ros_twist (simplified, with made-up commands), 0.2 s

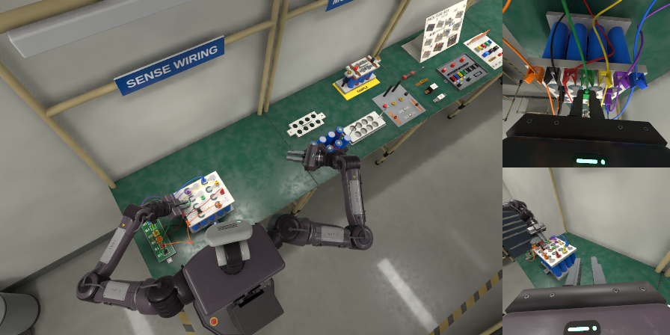R 347 -464 372, 67 66 -34, 70 -71 0, 18. L 433 28 183, 4 -69 -72, 100 3 3, 11. Base. Camera -55 68 1560, 33 -27 -91, -51 -86 7

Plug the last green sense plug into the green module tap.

right_twist: {linear: {x: 0.000, y: 0.000, z: 0.000}, angular: {x: 0.00, y: 0.00, z: 0.00}}
right_gripper: {position: 0.018}
left_twist: {linear: {x: -0.013, y: -0.071, z: 0.036}, angular: {x: 0.02, y: -0.77, z: -0.25}}
left_gripper: {position: 0.000}
cmd_vel: {linear: {x: 0.000, y: 0.000}, angular: {z: 0.00}}
